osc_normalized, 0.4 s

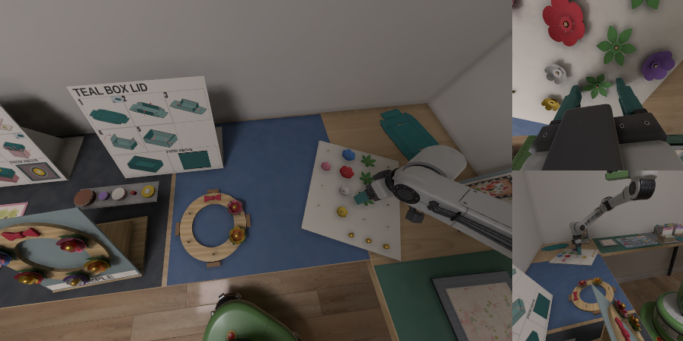R 806 -31 26, -1 0 -100, 69 -72 0, 67. Base. Head 29 66. Camera 495 223 575, 36 20 -91, 48 -88 0

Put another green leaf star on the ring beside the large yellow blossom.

[-0.001, -0.001, -0.026, 0.000, 0.000, 0.000, -0.34, 0.000, 0.000, 0.000, 0.000, 0.000]
